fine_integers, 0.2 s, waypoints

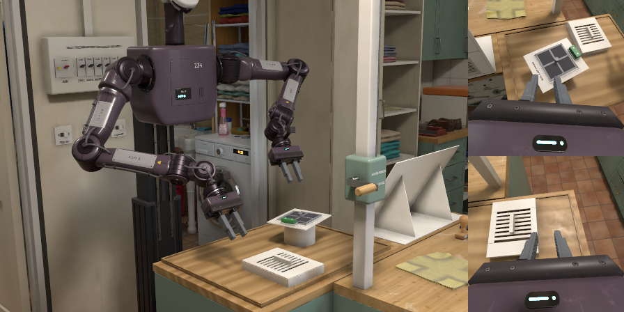R 582 -191 125, 70 -2 -71, -3 -100 0, 31. L 449 192 193, 67 -24 -71, -34 -94 0, 29. Base. Camera 1708 -1192 648, -74 65 -20, 66 75 -2
58218,-19136,12475,28917,-407,11904,3070,44851,19248,19347,27420,-4777,11375,2867,0,0,0

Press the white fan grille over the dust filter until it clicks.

59955,-14490,12004,28953,-264,11904,3070,44501,19522,19517,27472,-4668,11376,2867,1,-5,2
